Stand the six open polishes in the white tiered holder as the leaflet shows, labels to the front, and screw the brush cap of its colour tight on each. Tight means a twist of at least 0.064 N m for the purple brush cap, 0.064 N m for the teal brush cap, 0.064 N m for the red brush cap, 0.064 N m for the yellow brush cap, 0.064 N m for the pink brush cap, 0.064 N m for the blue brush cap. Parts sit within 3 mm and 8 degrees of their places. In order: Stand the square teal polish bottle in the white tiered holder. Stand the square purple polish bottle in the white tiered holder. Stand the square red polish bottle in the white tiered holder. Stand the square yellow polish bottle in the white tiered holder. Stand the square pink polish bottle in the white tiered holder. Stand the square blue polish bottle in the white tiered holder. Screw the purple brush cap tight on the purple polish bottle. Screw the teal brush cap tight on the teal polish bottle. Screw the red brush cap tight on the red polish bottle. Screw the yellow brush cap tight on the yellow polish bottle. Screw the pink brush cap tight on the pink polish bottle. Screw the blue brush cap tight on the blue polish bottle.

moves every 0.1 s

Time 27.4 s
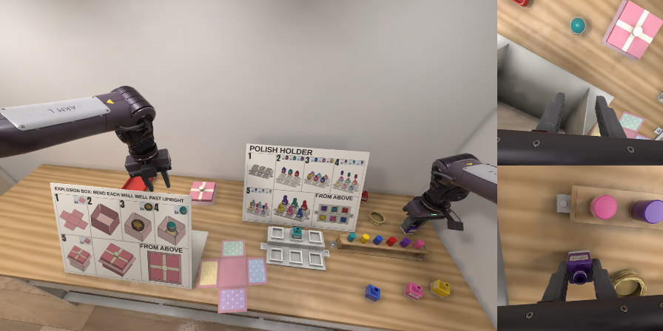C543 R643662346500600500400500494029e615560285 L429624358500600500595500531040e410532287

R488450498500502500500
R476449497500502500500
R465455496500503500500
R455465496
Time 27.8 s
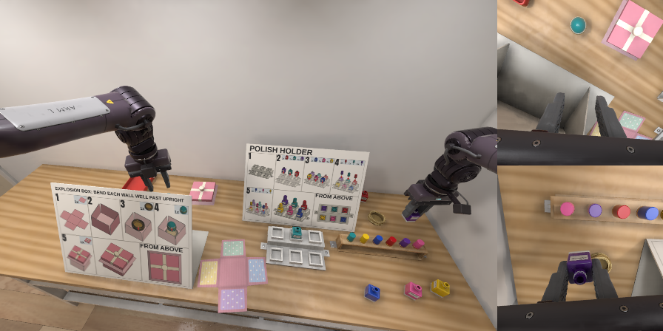C542 R634644346500600501400500497029e621552276 L429623358500600500595500531040e410532287

R447476496499502500500
R443487496499502500500
R442495496499502501500e496495507
R441498496500502501500e493493512
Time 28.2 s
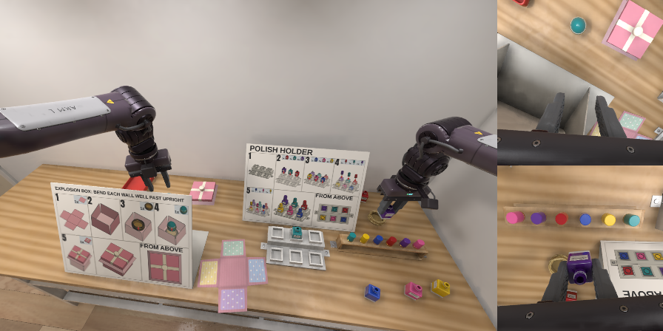C543 R607637344500600500400500501029e622549274 L429623358500600500595500531040e411532287

R441498497500502500500e492496515
R441499496500502500500e489498519
R441499495
R442499496500502501500
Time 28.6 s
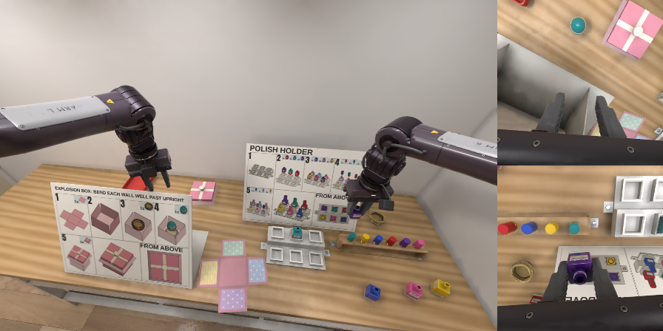C543 R581637343501600500400501503029e618548281 L430623358500600500595500531040e411532287

R441499496e478490528
R441499496500502500500e473488531
R442498496500502500500
R443500495
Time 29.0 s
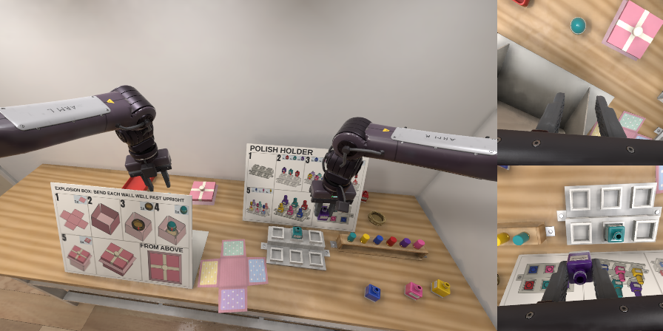C543 R556637342500600500400500506029e608545293 L430623358500600500595500531040e411532287

R444503496500502500500e465492529
R447508497e462492528
R451513497500502500500
R459522497500502501500
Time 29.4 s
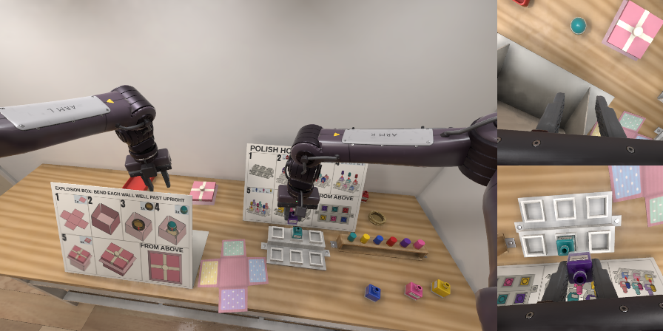C543 R533642341501600499400501509029e593544304 L430623358500600500595500531040e411532287

R468529497501502501500
R481529497
R493524498
R499513499500501500500
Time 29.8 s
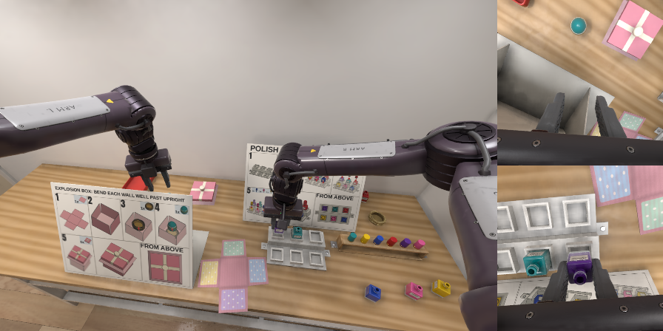C543 R526654340500600500401500511029e585551309 L430623358500600500595500531040e411532287

R500503499
hold
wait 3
R501499499
hold
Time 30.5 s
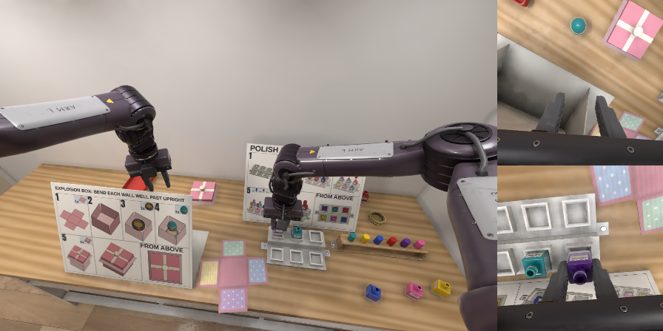C543 R526655340500600499401500512029e584551309 L430623358500600500595500531040e411532287

R501499499
hold
hold
R500505499
R499510499
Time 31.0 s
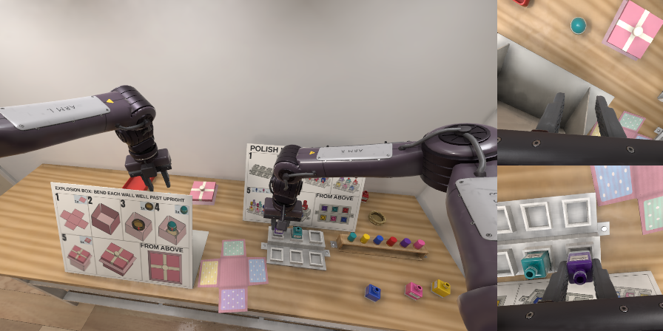C543 R526656340500600499401500512029e584552309 L430623358500600500595500531040e411532287

R499512499
R500511499501500500514
R500507499501500500511
hold
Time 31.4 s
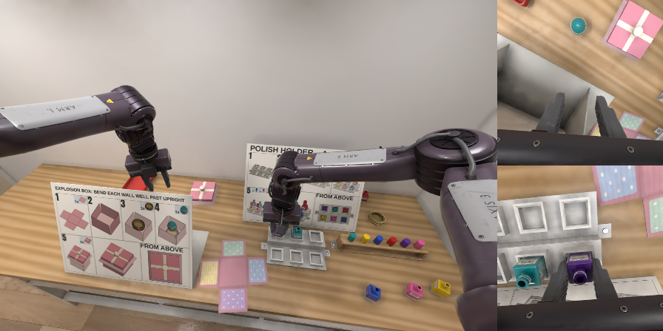C543 R526660340500600500401500512029e583554310 L430623358500600500595500531040e411532287

hold
hold
hold
hold
hold
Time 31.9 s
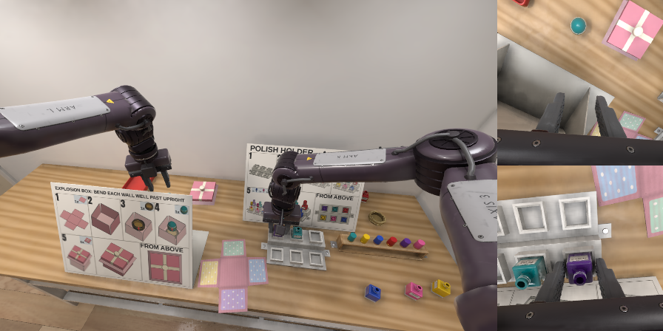C543 R526660340500600500401500512040e583554310 L430623358500600500595500531040e411532287

R501487499
R503475498500502500500
R514468496501515500500e517484492
R528468494502529500516e530486485
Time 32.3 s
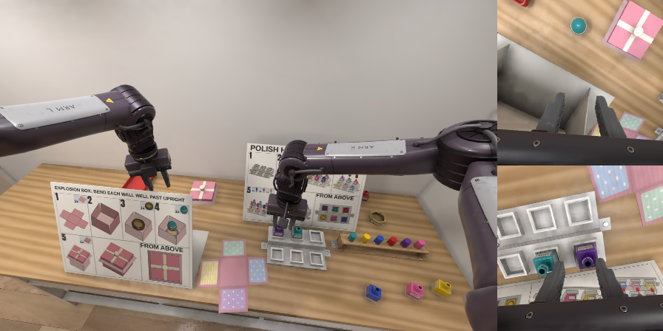C543 R530649339500600501404500527040e588549308 L430623357500600500595500531040e411532287

R544477491503537500500e540495477
R556488488503541500500e545501470
R560496487503541501500e545504464
R560498488503540501500e542504460
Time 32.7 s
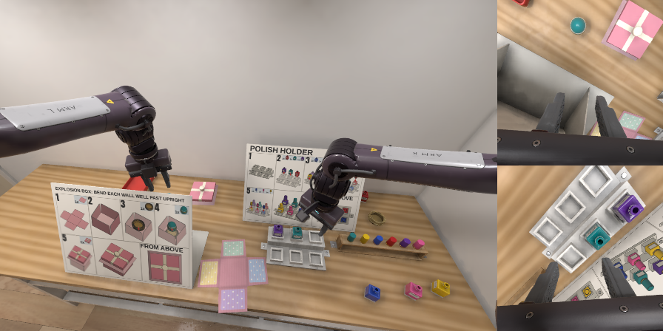C543 R551645336501600505432497573056e608549294 L430623358500600500595500531040e411532287

R560499489503540501500e536507459
R559499492504540501500e531505457
R559500499504541502500
R559499507504543503500
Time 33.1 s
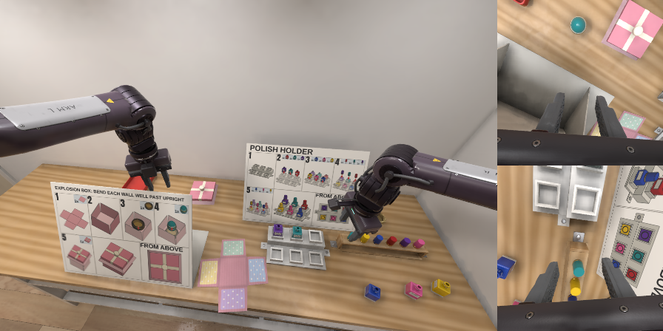C542 R581644334503599511497490599056e622551274 L430623358500600500595500531040e411532287

R558499515505543504500
R555500522505543504500
R551499531505542504500
R546499537505540504500
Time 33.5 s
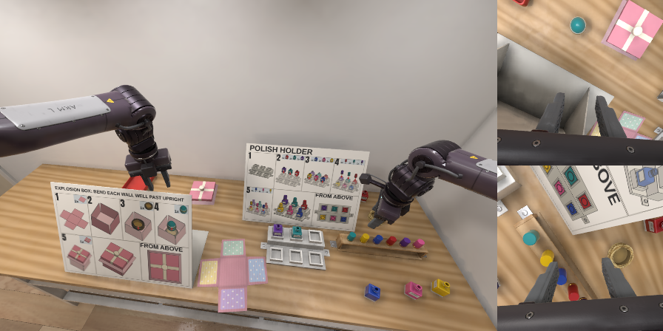C542 R605645346504599515559485579056e625553268 L429623358500600500595500531040e411532288

R543498542505539505500
R541499543505539505500e486497530
R539500546506540506500
R537503546506540506500
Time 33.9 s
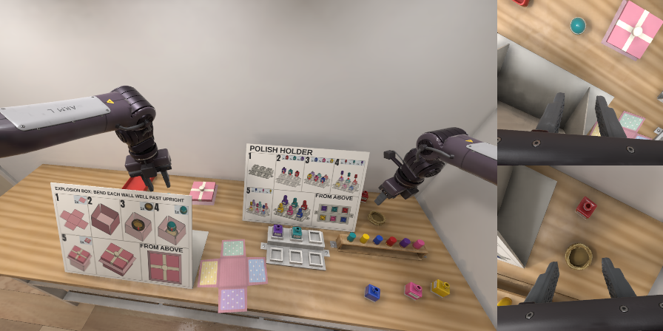C543 R624646366506598520595489529056e620553279 L429623358500600500595500531040e410532287

R528510540506538507500
R519517536506537507500
R505520530505532506500e462520538
R485522523504522504500e466519528
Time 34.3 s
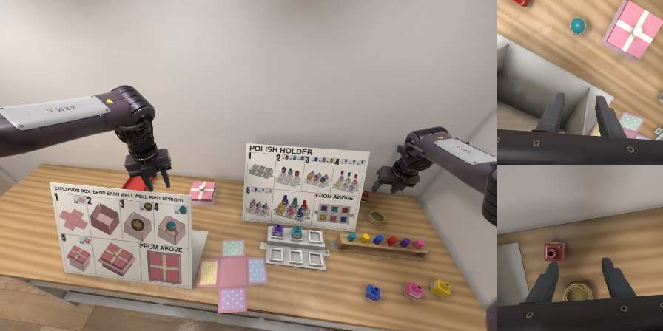C543 R630654381507597523597499477056e606560295 L429623358500600500595500531040e410532287

R474518517503511501500
R474511511502504500500
R482504506
hold
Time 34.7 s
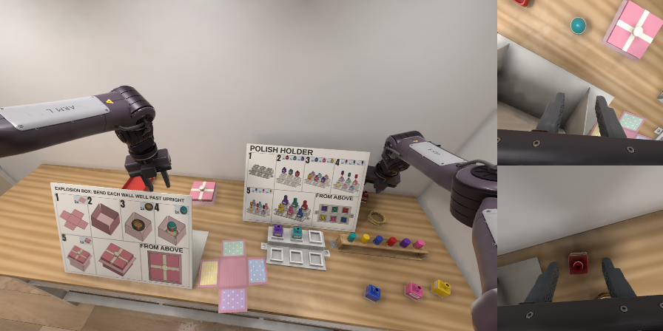C543 R622659386508597525596500471056e599565300 L430623357500600500595500531040e411532287

R498499498
hold
R498498498
hold
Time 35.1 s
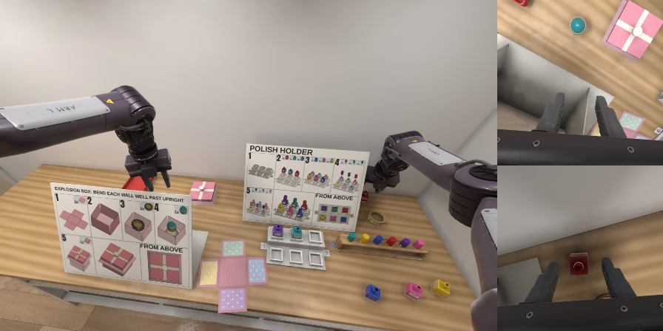C543 R622659386508597525596500471056e599565300 L430623358500600500595500531040e410532287

hold
hold
hold
R497498496
hold
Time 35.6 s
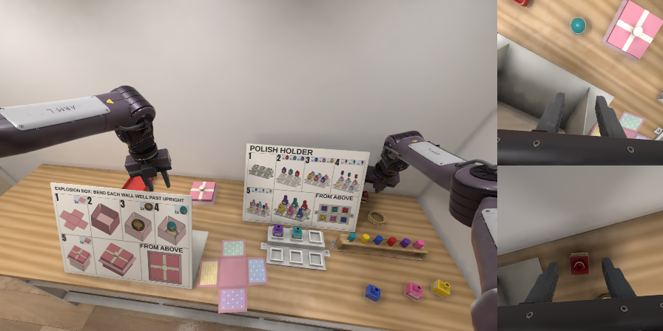C543 R622659386508597525596500471056e599565300 L430623358500600500595500531040e410532287

hold
hold
R498508497500503500500
R498518497500506500500
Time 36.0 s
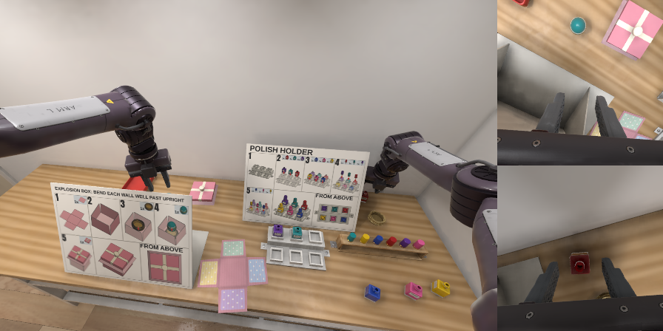C543 R621660386508597525595500469056e599566300 L430623358500600500595500531040e410532287

R498522497500505500500
R498520497
R499511497
hold
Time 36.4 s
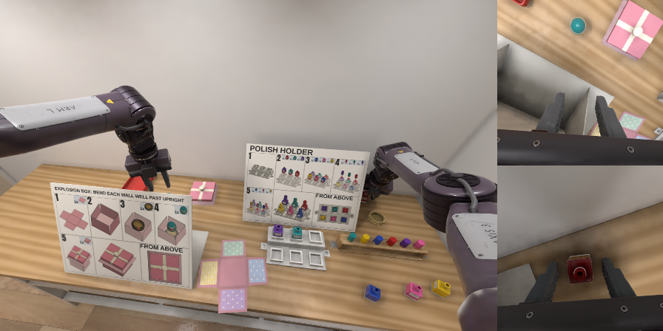C543 R621669386509597524594500465056e592572302 L430623357500600500595500531040e411532287

hold
R498497496500500500460
R498498496500500500460
R498498496500500500460
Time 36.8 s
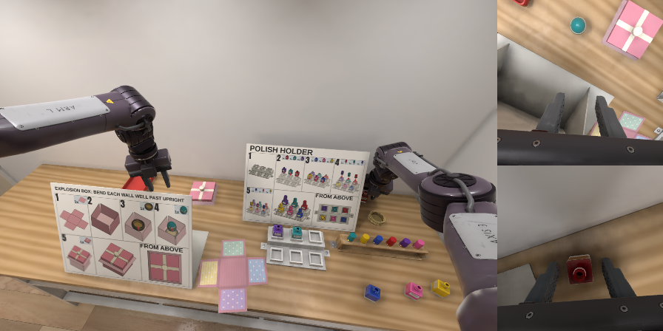C543 R621669386509597524594500465050e591572303 L430623358500600500595500531040e410532287

R498498496500500500460
R498498496500500500464
hold
hold
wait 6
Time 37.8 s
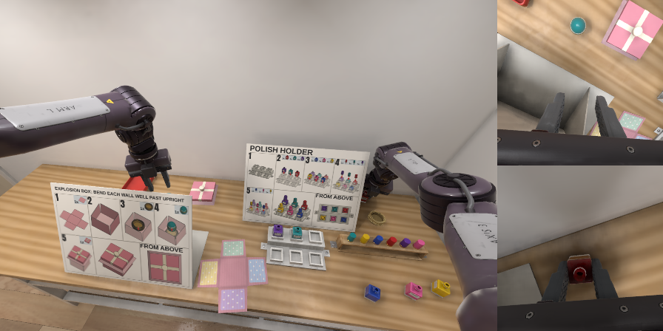C543 R621669386509597524594500465029e591572303 L430623358500600500595500531040e410532287

R498498495
hold
R499498496
hold
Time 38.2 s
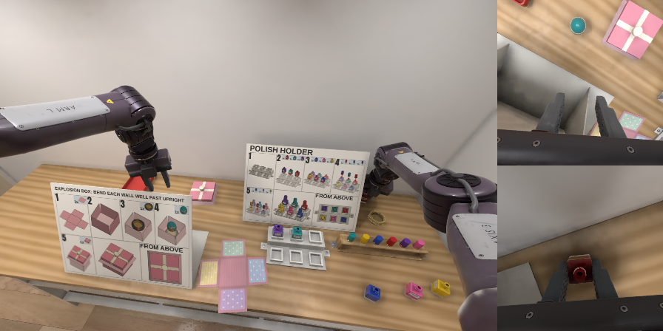C543 R621669386509597524594500465029e592572303 L430623358500600500595500531040e410532287

R498496497
R499487497
R503477495
R516477491
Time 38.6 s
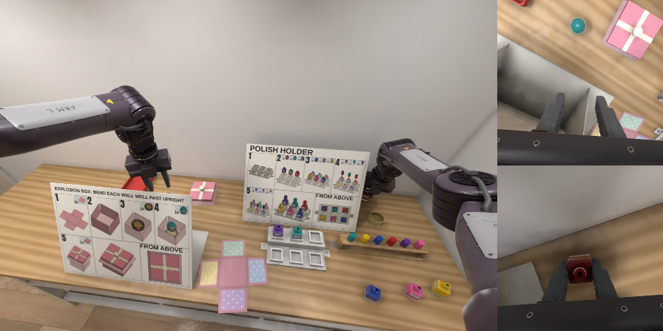C543 R622664385509597524594500465029e596569301 L430623357500600500595500531040e411532287

R530482487
R539483485
R538481484
R523477479500499499500
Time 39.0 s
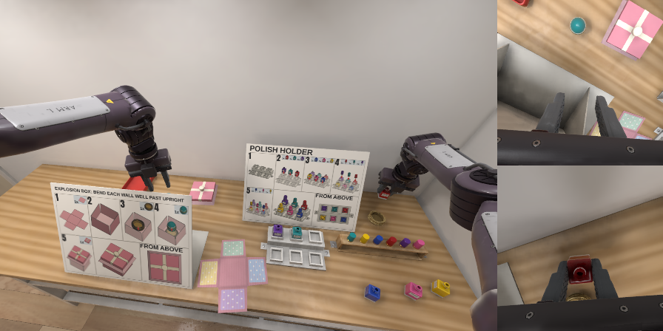C543 R636658381508597524594500465029e600566299 L430623358500600500595500531040e410532287

R507470474500497499500
R494471470500496500500
R478483467500497501500e530496462
R466491466500497500500e525502462
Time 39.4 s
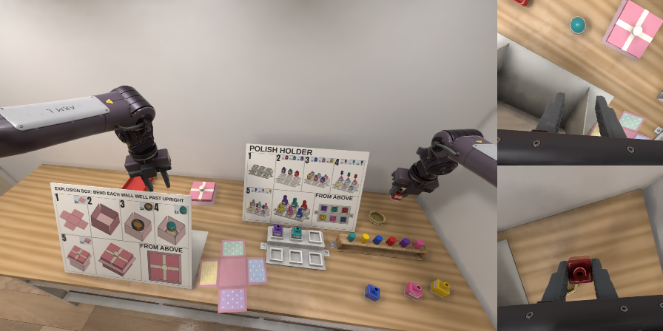C542 R636647369508597524595500469029e618559281 L429623358500600500595500531040e410532287

R460494465500497500500
R454497464499496501500
R450499464499496501500
R447500466500497500500
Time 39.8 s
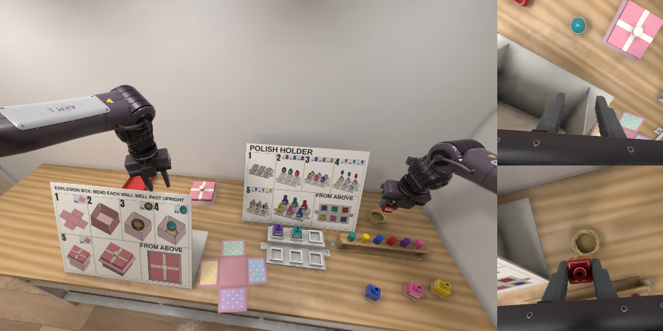C543 R617645354507597525597499475029e626557266 L429623358500600500595500531040e410532287

R445500471500497500500
R444501475499496501500
R442500480499496501500
R441500483500497500500
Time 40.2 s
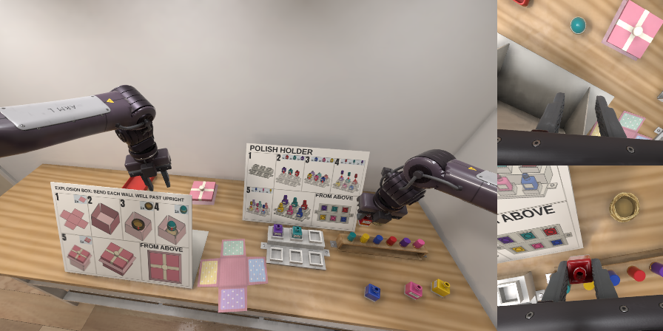C542 R593645343505597525598500480029e626557265 L429623358500600500595500531040e411532288

R441501487500497500500
R443502490500496501500e486506530
R445506491500496500500
R451511492500497500500
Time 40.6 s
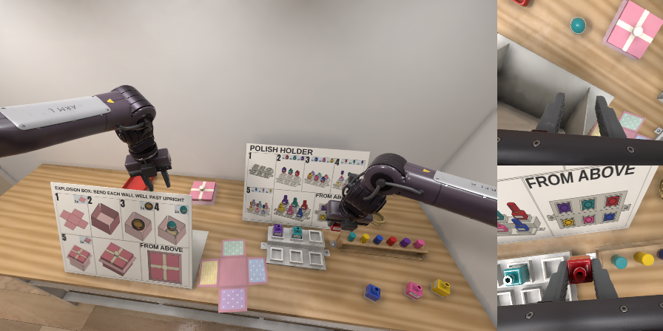C542 R568647338504597525599500485029e621561276 L430623358500600500595500531040e411532287

R465517494500497500500
R480518496500497500500
R491512497
hold
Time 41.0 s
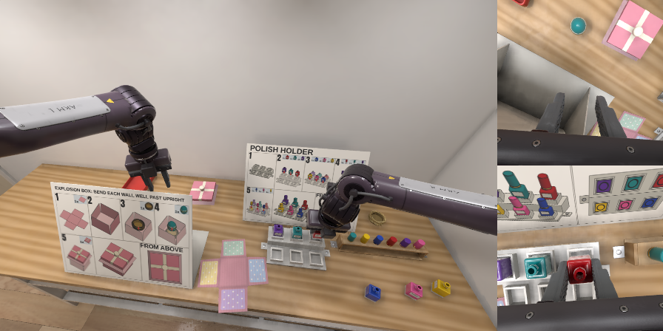C543 R557653336503597525599499489029e616565283 L430623358500600500595500531040e411532287

hold
R500499499
hold
R500504500
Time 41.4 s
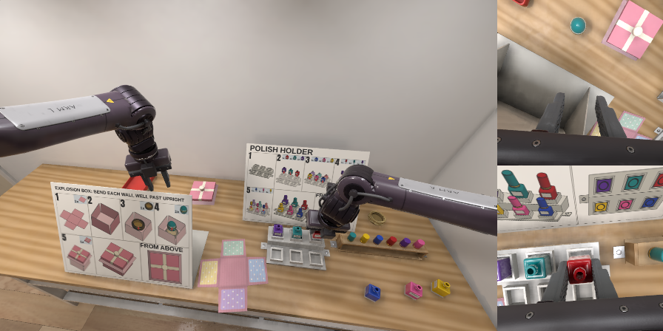C542 R557654337503597525599500489029e616565283 L430623358500600500595500531040e411532287

R500509501
R500511501
R500511499500500500515
R499507498500500501511
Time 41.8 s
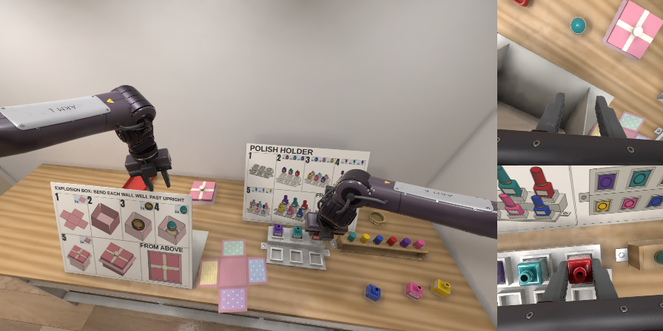C543 R557659337503597525599500488029e616567283 L430623358500600500595500531040e411532287

hold
hold
hold
hold
hold
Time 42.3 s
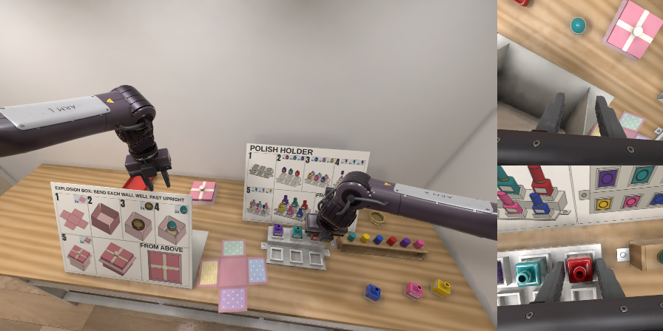C542 R557659337502597525599500488040e616567283 L430623358500600500595500531040e411532287

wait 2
R500499499
R500500501
R500500502
hold
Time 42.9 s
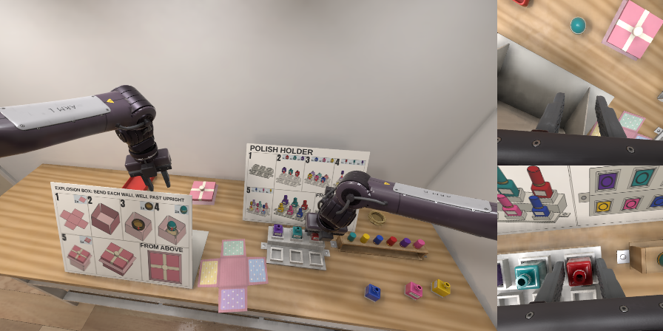C543 R558660338502597525599500488040e616567283 L430623358500600500595500531040e411532287

hold
hold
R500488499
R502477499
R513473499495500500500
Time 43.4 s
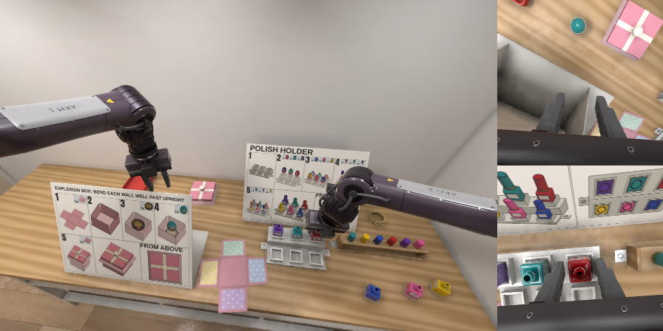C543 R558655338502597525599501489040e616565282 L430623358500600500595500531040e411532287

R528474500490500501500
R541484502487500501500
R548496503486500501500
R540501502489500501500
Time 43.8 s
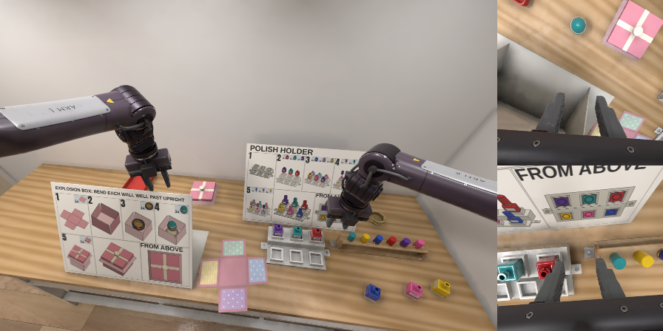C542 R574648339501600507599500489040e619562279 L430623358500600500595500531040e411532287

R528501501493500501500e498496504
R514500500496500500500
hold
hold
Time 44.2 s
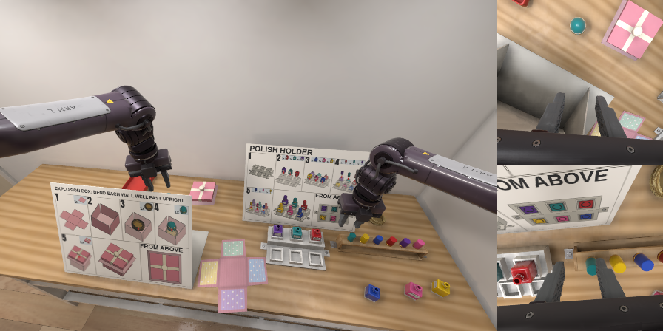C543 R582649340500600500599500489040e619561279 L430623358500600500595500531040e411532287

hold
B500500499
B497501490
B493502473
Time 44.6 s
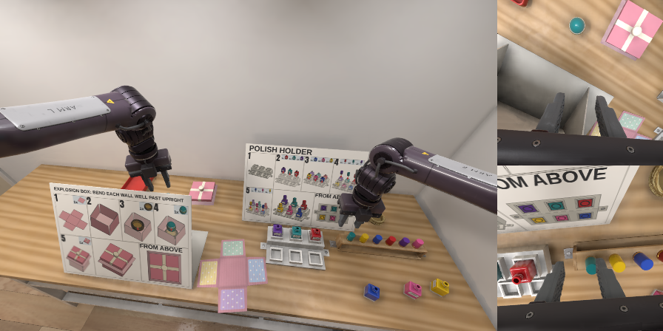C543 R582649339500600500599500489040e620560279 L430624358500600500595500531040e411532287

B489503456
B486503445
B485504441
B486504444
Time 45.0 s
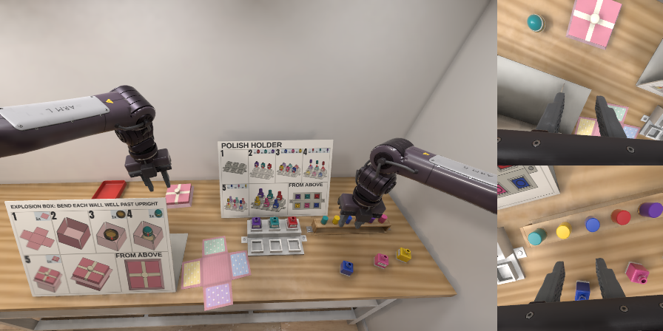C543 R582649339500600500599500489040e619560279 L430623357500600500595500531040e410532287

B488503454
B492502470
hold
hold
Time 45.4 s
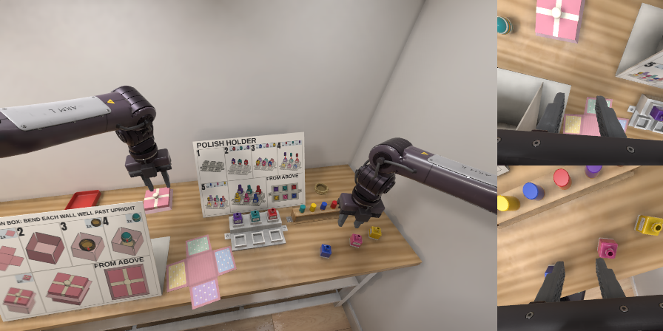C542 R582649340500600500599500489040e618561280 L429623358500600500595500531040e410532288

hold
hold
hold
hold
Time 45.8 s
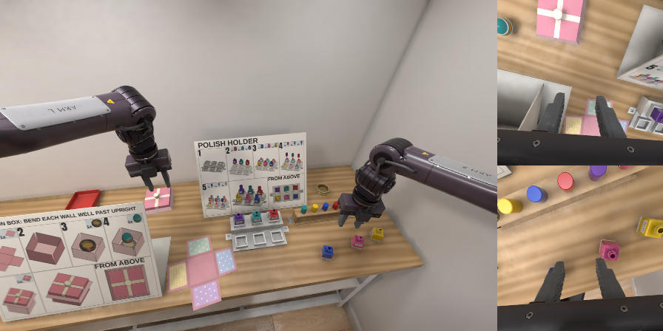C543 R582649339500600500599500489040e620560278 L430624358500600500595500531040e411532287

hold
hold
hold
hold
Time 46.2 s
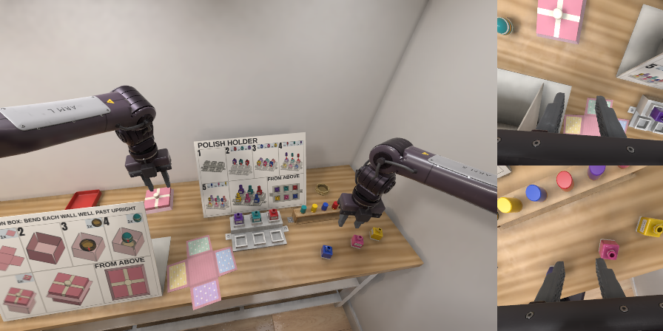C542 R582649340500600500599500489040e619561279 L430623358500600500595500531040e411532287

R511500500500502500516
R525501501500505500500
R539503502500507500500
R550505503500509500500
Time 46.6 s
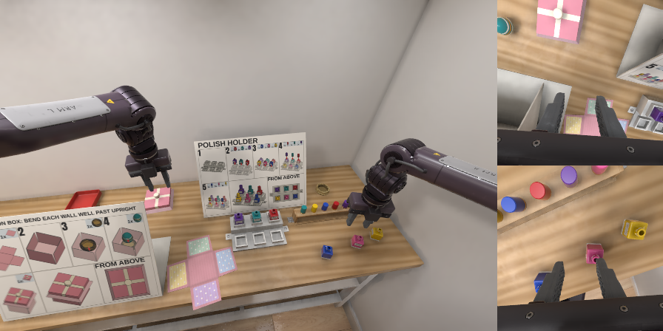C543 R593650341500600500598500482048e621560276 L430623358500600500595500531040e411532287

R552510503500511500500
R548513503501511500500
R535516502501509499500
R520516501500507499500
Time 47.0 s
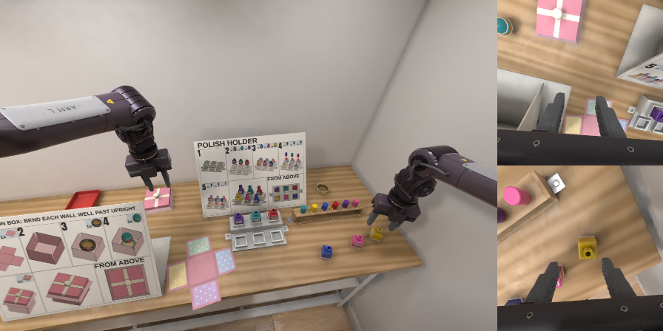C542 R613656343500600500594500467056e622561273 L429623358500600500595500531040e410532287

R508510500
hold
hold
hold
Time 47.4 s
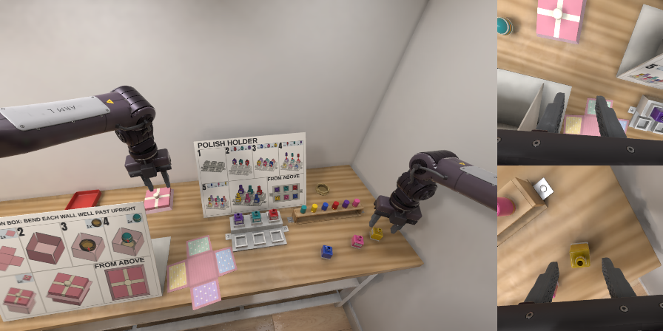C543 R615659343500600500593500464056e622562274 L429623358500600500595500531040e410532287

R499509499
R499519499
R499523498
R499520499
